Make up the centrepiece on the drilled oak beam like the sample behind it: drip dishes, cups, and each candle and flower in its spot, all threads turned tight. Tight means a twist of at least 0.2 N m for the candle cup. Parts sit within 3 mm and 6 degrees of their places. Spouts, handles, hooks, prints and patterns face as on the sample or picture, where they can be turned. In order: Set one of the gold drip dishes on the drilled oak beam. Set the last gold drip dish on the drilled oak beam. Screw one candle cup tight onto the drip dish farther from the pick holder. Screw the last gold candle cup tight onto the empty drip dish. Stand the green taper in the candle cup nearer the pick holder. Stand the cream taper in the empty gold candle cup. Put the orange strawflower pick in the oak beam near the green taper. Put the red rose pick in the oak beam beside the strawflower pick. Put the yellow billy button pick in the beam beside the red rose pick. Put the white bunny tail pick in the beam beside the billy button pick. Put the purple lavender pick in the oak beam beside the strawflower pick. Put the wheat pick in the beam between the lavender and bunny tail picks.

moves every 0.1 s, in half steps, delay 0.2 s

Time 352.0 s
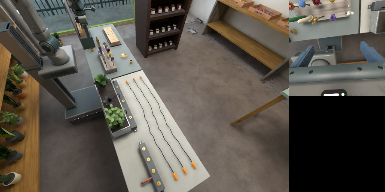C556 R397625471500600500541500409110e310559476

hold
R492500514
R477500533
R462500559
R450498577
R444500588
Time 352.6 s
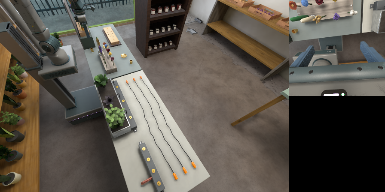C556 R392626479500600500541500409110e306559477

R442500591
R444500588
R448498581
R459500564
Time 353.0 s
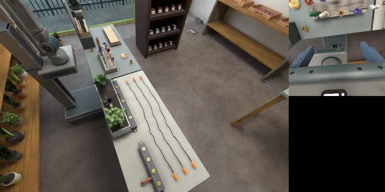C556 R382626495500600500541500409110e296560477

R471500543
R485500524
hold
hold
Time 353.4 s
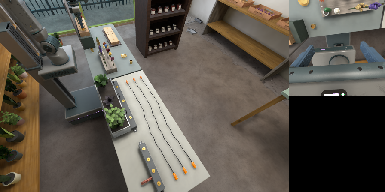C556 R375626506500600500541500409110e292561477

R501500498500502500500
hold
hold
hold
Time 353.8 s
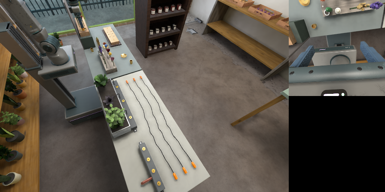C556 R375626505500600500540500408110e292561477

B500500498
B499500493
B498500485
B496500477
B495500470
B494500463
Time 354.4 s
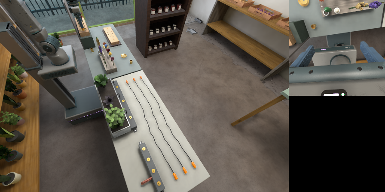C556 R376626503500600500538500407110e292561477

B494500456
B492500450
R501500498 B491500444
B490501438
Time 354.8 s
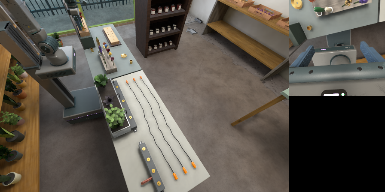C556 R377626493500600500527500404110e290561476

B490501432
B489501428
B488501424
B487501420
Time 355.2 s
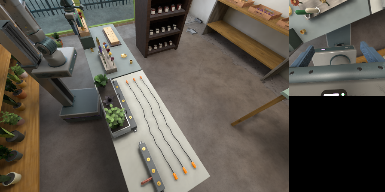C556 R376626474500600500507500400110e288561475

B487501417
B487501414
B487501412
B486501410
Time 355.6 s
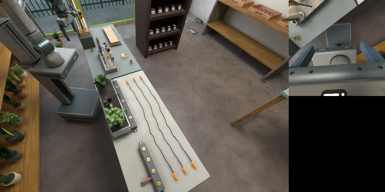C556 R369626454500600500484500401110e284561475

B486501409
B486501409
B486501410
B486501411
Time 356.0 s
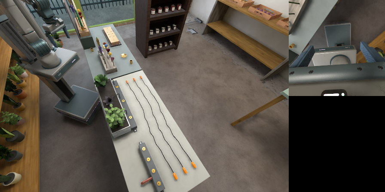C556 R359626436500600500462500407110e280561476

B486501412
B487501415
B487501418
B488501422
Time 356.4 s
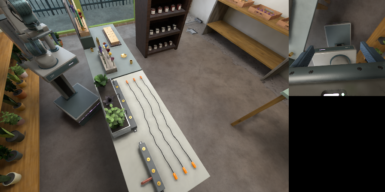C556 R343626420500600500441500420110e277561478

B488501426
B489501431
B490501436
B491501442
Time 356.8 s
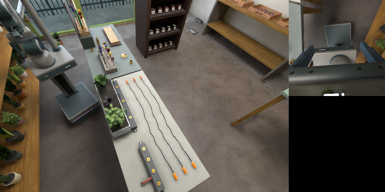C556 R326626409500600500424500434110e274561480

B492501448
B493501455
B494501461
B495501468
